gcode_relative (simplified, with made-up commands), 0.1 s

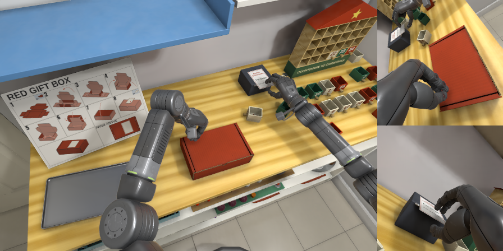R 708 -406 85, 73 -3 -68, 68 -4 73, 30, tips 15 24 124, 24 69 125, 6 70 126, -10 40 66, -21 39 60. L 569 19 132, -5 14 -99, -14 98 15, 0, tips 15 -41 124, 23 -50 126, 6 -50 125, -10 -41 61, -22 -40 55. Base. Camera 207 198 795, 51 -23 -83, -38 -93 2

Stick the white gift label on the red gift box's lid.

T1 G91 G1 X7.6 Y-0.2 Z-0.8 A0.0 B0.0 C0.0 S30.2
